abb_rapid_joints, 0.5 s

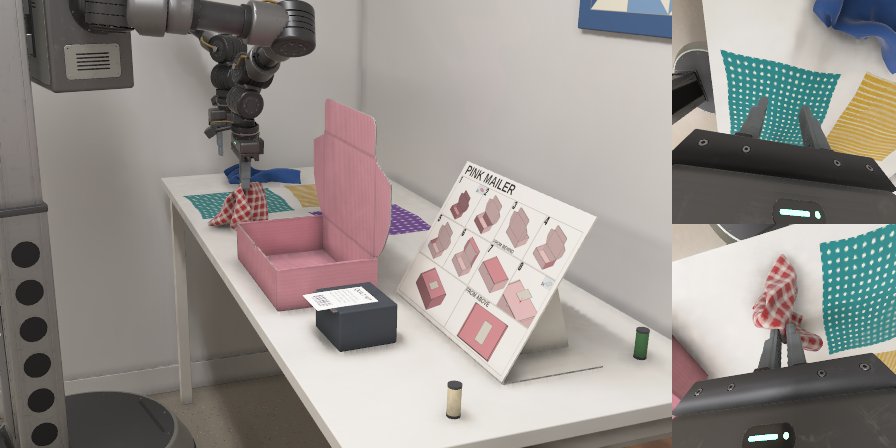R joints 84 16 -118 108 -57 -16 11, 424 -107 894, 1 9 -100, 22 97 9, 9. L joints 86 22 -116 91 -63 -4 56, 523 191 913, 0 0 -100, 97 -22 0, 44. Torso joints 857. Base. Camera -464 -1983 1412, 50 81 -29, 85 -52 1
T_ROB_R: MoveAbsJ [83.7,16.3,-118.4,108.1,-57.2,-15.5,11.0], vmax, fine, tool0;
T_ROB_R: g_MoveTo 9.4;
T_ROB_L: MoveAbsJ [86.4,22.1,-115.8,91.2,-62.9,-4.1,56.0], vmax, fine, tool0;
T_ROB_L: g_MoveTo 44.2;
Set_torso [857.2];
Set_base [0.0,0.0,0.0];

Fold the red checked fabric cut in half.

T_ROB_R: MoveAbsJ [76.7,29.3,-119.4,110.0,-42.8,-21.7,-6.2], vmax, fine, tool0;
T_ROB_R: g_MoveTo 6.9;
T_ROB_L: g_MoveTo 44.7;
